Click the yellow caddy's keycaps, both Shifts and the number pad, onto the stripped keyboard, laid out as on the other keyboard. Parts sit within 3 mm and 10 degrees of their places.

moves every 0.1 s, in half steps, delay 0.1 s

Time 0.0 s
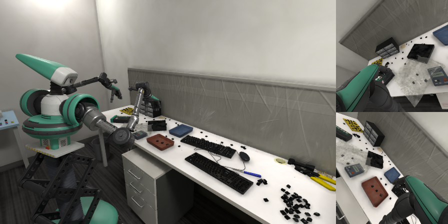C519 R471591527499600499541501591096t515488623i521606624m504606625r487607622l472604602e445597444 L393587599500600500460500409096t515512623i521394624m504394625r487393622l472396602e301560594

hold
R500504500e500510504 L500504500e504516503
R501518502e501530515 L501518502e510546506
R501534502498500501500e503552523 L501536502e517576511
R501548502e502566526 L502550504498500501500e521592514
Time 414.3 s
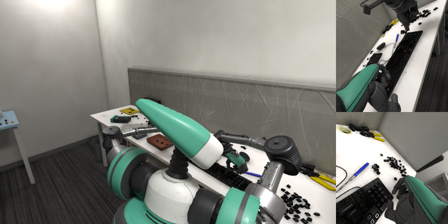C519 R591649439500600500588500452010t518529606i518564608m506543574r490540566l479539559e599577376 L531648481500600500401500484027t517482607i517425608m506457574r490460566l479461559e426601457

B502511499
B502517498
B503523498
B504528497
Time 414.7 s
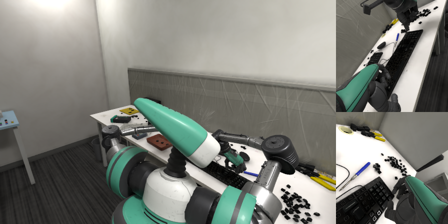C519 R588649441500600500587500451010t518529606i518564608m506543574r490540566l479539559e597577379 L528648483500600500401500484027t517482607i517425608m506457574r490460566l479461559e423601460

B505533496
B506538495
B506544495
B507548495
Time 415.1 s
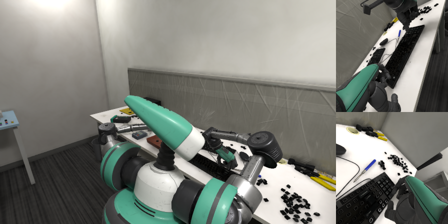C519 R581649448500600500587500450010t518529606i518564608m506543574r490540566l479539559e587578387 L521648491500600500401500485027t517482607i517425608m506457574r490460566l479461559e415601470

B507553495
B508557494
B509560493
B510563493
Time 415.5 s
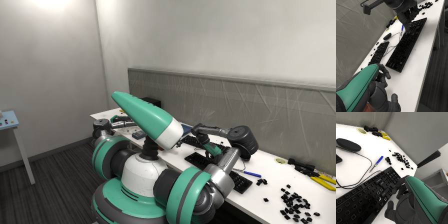C519 R565649464500600500586500449010t518529606i518564608m506543574r490540566l479539559e572578401 L506648507500600500401500487027t517482607i517425608m506457574r490460566l479461559e400601487

B510567493
B510569492
B511571492
B511573492
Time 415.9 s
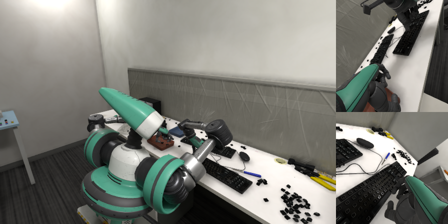C519 R548649482500600500585500447010t518529606i518564608m506543574r490540566l479539559e553578419 L490648527500600500401500489027t517482607i517425608m506457574r490460566l479461559e384601508

B511575492
B511575492
B511575492
B511575492
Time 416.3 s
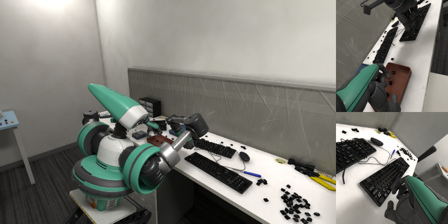C519 R531649500500600500584500445010t518529606i518564608m506543574r490540566l479539559e532578440 L474648546500600500400500491027t517482607i517425608m506457574r490460566l479461559e365601533

B511575492
B511574492
B511572492
B511570492
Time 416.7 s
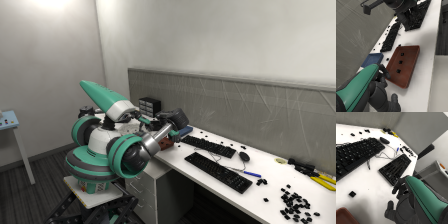C519 R509649524500600500582500443010t518529606i518564608m506543574r490540566l479539559e512578461 L453648572500600500400500494027t517482607i517425608m506457574r490460566l479461559e347601558

B510567492
B509565493
B509562494
B509559494
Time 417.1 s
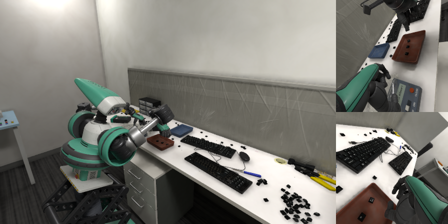C519 R494649542500600500581500441010t518529606i518564608m506543574r490540566l479539559e493578481 L440648591500600500400500496027t517482607i517425608m506457574r490460566l479461559e331601582

B508554494
B507550494
B507546495
B506541495
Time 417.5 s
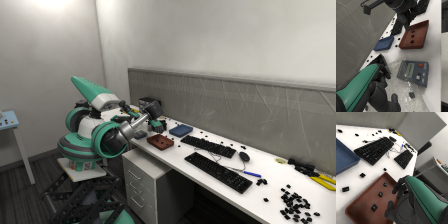C519 R479649561501600500580500440010t518529606i518564608m506543574r490540566l479539559e479578497 L425649611500600500400500498027t517482607i517425608m506457574r490460566l479461559e318601601

B505536496
B504530497
B504525498
B503519498
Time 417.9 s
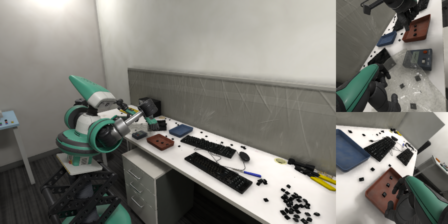C519 R470649572501600500579499439010t518529606i518564608m506543574r490540566l479539559e469578508 L417648623500600500400500499027t517482607i517425608m506457574r490460566l479461559e310601614

B502514498
B501508499
B500504500
B500504500
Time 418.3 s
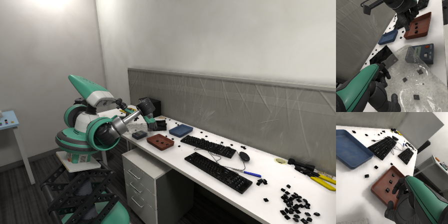C519 R467649577501600500579499438010t518529606i518564608m506543574r490540566l479539559e466578513 L414648627500600500400500500027t517482607i517425608m506457574r490460566l479461559e306601620

B501509499
B503515498
B504522497
B504528497
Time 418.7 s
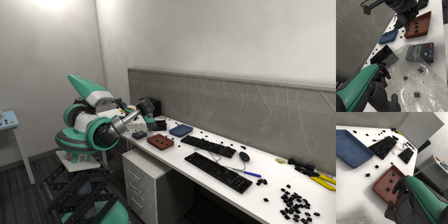C519 R465649578500600500579500438010t518529606i518564608m506543574r490540566l479539559e464578515 L412648629500600500400500500027t517482607i517425608m506457574r490460566l479461559e305601623

B504533496
B505537496
B506542495
B507547495
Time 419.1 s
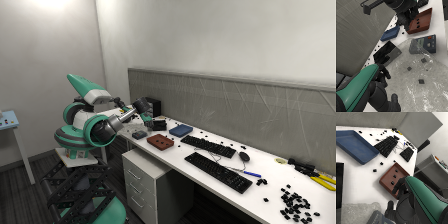C519 R458649588500600500578500437010t518529606i518564608m506543574r490540566l479539559e456578525 L405648640500600500400500501027t517482607i517425608m506457574r490460566l479461559e298601634

B508552494
B509556494
B509559493
B509563493
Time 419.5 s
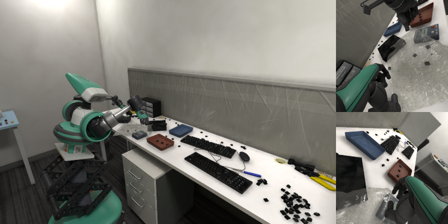C519 R448649602500600500577500436010t518529606i518564608m506543574r490540566l479539559e443578541 L396648654500600500400500502027t517482607i517425608m506457574r490460566l479461559e287601652

B510566492
B511569492
B511571492
B511572492
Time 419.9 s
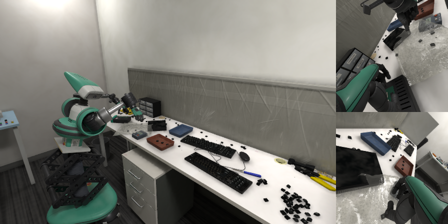C519 R432649624500600500576500434010t518529606i518564608m506543574r490540566l479539559e427578561 L382648678500600500400500505027t517482607i517425608m506457574r490460566l479461559e274601676

B511573492
B511575491
B511576491
B511575491
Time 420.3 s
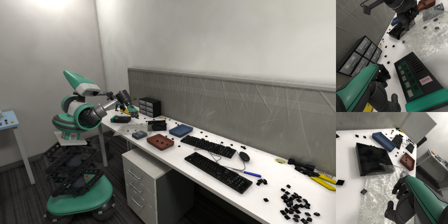C519 R418649645500600500574500433010t518529606i518564608m506543574r490540566l479539559e410578585 L369648699500600500400500507027t517482607i517425608m506457574r490460566l479461559e260601703

B511575492
B511574492
B511572492
B511570492
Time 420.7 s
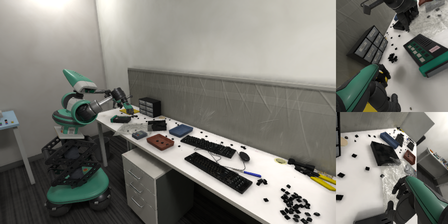C519 R401649672500600500572500431010t518529606i518564608m506543574r490540566l479539559e393578609 L354648728500600500400500510027t517482607i517425608m506457574r490460566l479461559e246601732

B510568492
B510566492
B509563493
B509559494
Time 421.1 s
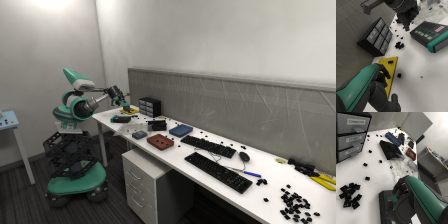C519 R387649694500600500571500429010t518529606i518564608m506543574r490540566l479539559e378578632 L341648751500600500401500512027t517482607i517425608m506457574r490460566l479461559e234601758

B508555494
B508551494
B507547494
B506542495
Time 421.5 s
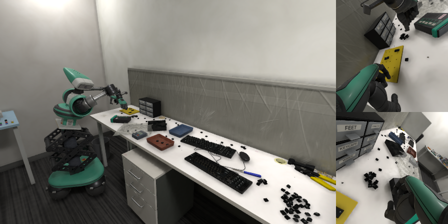C519 R377649713500600500569500428010t518529606i518564608m506543574r490540566l479539559e367578650 L332648771500600500401500514027t517482607i517425608m506457574r490460566l479461559e224601779

B505537496
B505531497
B504526497
B503520498
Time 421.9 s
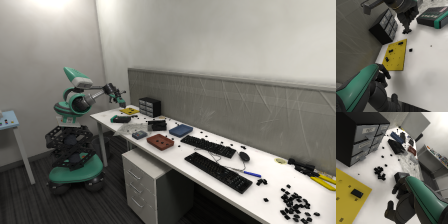C519 R370649726501600500568499427010t518529606i518564608m506543574r490540566l479539559e359578663 L325648784500600500401500515027t517482607i517425608m506457574r490460566l479461559e218601794

B502515498
B501509499
hold
hold
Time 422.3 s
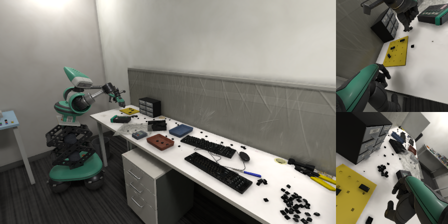C519 R367649731501600500568499427010t518529606i518564608m506543574r490540566l479539559e356578669 L323648790500600500401500516027t517482607i517425608m506457574r490460566l479461559e216601800

hold
hold
hold
hold
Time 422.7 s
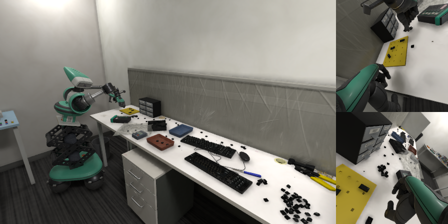C519 R367649731500600500568500427010t518529606i518564608m506543574r490540566l479539559e356578669 L323648789500600500401500516027t517482607i517425608m506457574r490460566l479461559e216601800

hold
R502500499
R510502506
R522508513500498500500
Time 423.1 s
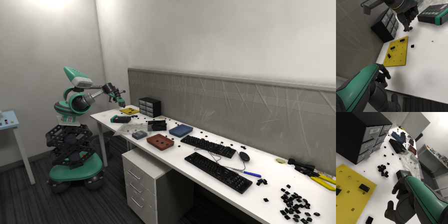C519 R367649731500600500568500427010t518529606i518564608m506543574r490540566l479539559e356578669 L323648790500600500401500516027t517482607i517425608m506457574r490460566l479461559e216601800

R544524525500496500500
R560542534500494500500
R563560535
R553566529500496500500
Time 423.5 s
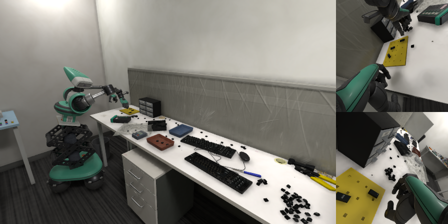C519 R377655737500600499570500429010t518529606i518564608m506543574r490540566l479539559e356582673 L323648790500600500401500516027t517482607i517425608m506457574r490460566l479461559e216601800

R535556520502496499500e495532525
R519538511
R507516505
R503504501
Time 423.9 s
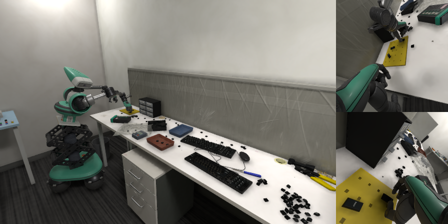C519 R384666741500600500571500430010t518529606i518564608m506543574r490540566l479539559e355590678 L323648790500600500401500516027t517482607i517425608m506457574r490460566l479461559e216601800

hold
hold
R499506503497498499500
R498514505
R497518504
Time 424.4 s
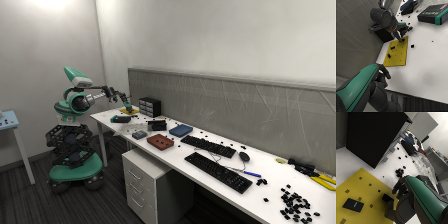C519 R384666741500600500572500430010t518529606i518564608m506543574r490540566l479539559e355591679 L323648790500600500401500516027t517482607i517425608m506457574r490460566l479461559e216601800

R498516501
R500510500
hold
hold
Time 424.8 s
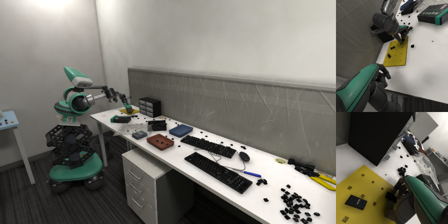C519 R384670742500600499572499431010t518529606i518564607m506543574r490540566l479539559e354593680 L323648790500600500401500516027t517482607i517425608m506457574r490460566l479461559e216601800

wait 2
Ri499501501
hold
Rt500503501i500497501
Rt499505500i500495500
hold
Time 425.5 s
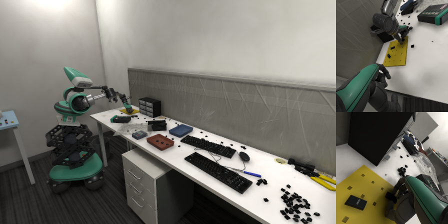C519 R384670742500600499572499431009t518529606i518564608m506543574r490540566l479539559e354593680 L323648790500600500401500516027t517482607i517425608m506457574r490460566l479461559e216601800

Rt500503500i501495500
Rt500498500i500499500
Rt501500499i501498499m500500498r500500499l500500499
Rt500502498i500497498m501500497r500500497l501500497
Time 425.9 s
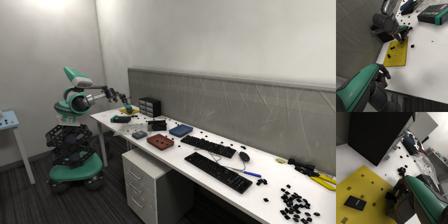C519 R384670741500600499572499430005t517532607i518560608m506543574r490540566l479539559e354593680 L323648790500600500401500516027t517482607i517425608m506457574r490460566l479461559e216601800

Rt500504498
Ri500497499m500500497r500500497
Rm500500497r500500497l500500498
Rm500500497l500500498
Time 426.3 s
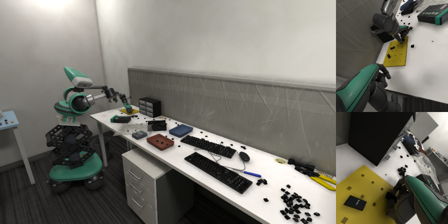C519 R384670742500600499572499431003t517533605i518560607m507543571r490540563l479539557e354593680 L323648790500600500401500516027t517482607i517425608m506457574r490460566l479461559e216601800

R500494500i501496499m500500497r500500497l500500498
R500482500m500500497l500501498
R501468497500496500500 L504500498
R500458491500484500500m500501498r500501498 L518500495
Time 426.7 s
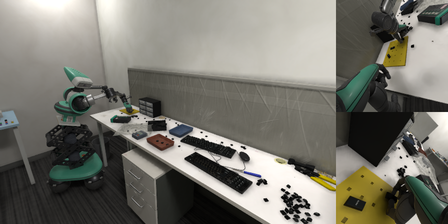C519 R384668742500600499572499431003t517533606i519559608m506543567r490540560l479539554e354592680 L323648790500600500401500516027t517482607i517425608m506457574r490460566l479461559e216601800

R499458480500468500500 L538502492
R501464468500444500500t501503499m500501498l500501499e524450429 L571506484500498500500
R504472460500424500500r499501499e525446404 L597510479500496500500
R504474455500416500500 L618516476
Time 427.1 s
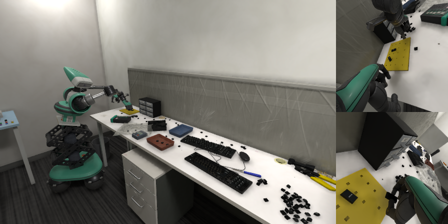C519 R384660737501600499590499456003t518533606i519559608m506544565r491541558l479541553e358584670 L334649787500600499401500515027t517482607i517425608m506457574r490460566l479461559e224600801

R503476453500416500500 L626524474502496499500
R503478453500416500500e518486372 L626534474
R502478456500414500500e510498371 L622540476e620514468
R501480454500414500500e508528366 L613544478501498497500e610518460
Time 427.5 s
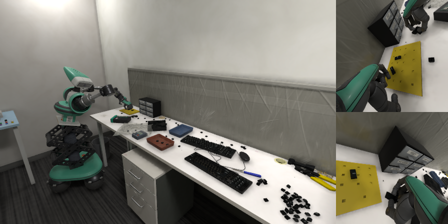C519 R385655727500600499599500516004t518533606i519559608m507544564r490541557l478541552e362578645 L360655782499600500401499513027t516482607i517425608m506457574r490460566l479461559e250600798

R503480453500416500500 L596540480501496497500
R504484451500416500500 L565534487
R503486453500416500500 L537522493
R502488456500418500500 L515510499
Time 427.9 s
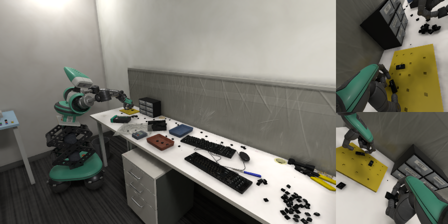C519 R385652719500600500576500565004t518533606i519559608m507544564r490541557l478541552e362584619 L376663779499600499401499512027t516482607i517425608m506457574r490460566l479461559e270604790

R503490458500420500500
R505494457500420500500
R504496455499418498500
R504496455499416498500
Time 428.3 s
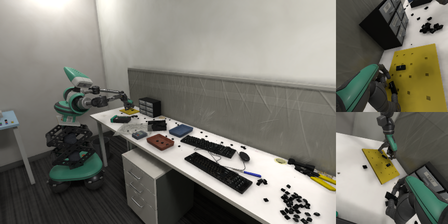C519 R385650709500600500520500598004t518533606i519559608m507544564r490541557l478541552e359592605 L378664778500600500401500511027t516482607i517425608m506457574r490460566l479461559e271605789

R503494458498418501500
R502494465498432501500
R499496476498450501500
R498498487498472501500
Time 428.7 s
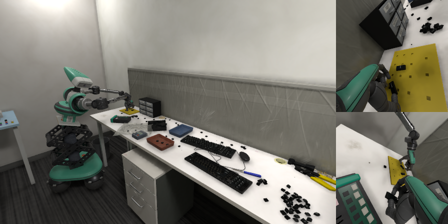C519 R386648702500600501472500596004t518533606i519559608m507544564r490541557l478541552e359597604 L378664778500600500401500511027t516482607i517425608m506457574r490460566l479461559e271605789

hold
R499500498
hold
L500500500
L502506508502500499500
